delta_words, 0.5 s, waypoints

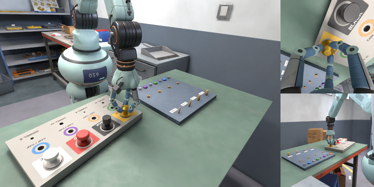R -38 319 483, 0 100 -1, -74 1 67, 25, tips 0 -20 145, 22 3 146, -10 17 145. Base. Camera 383, 2 47 88, 100 -4 0

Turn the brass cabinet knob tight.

R left 2 up 21 near 1 cw 1 open 16t500492501i503509501m487501501
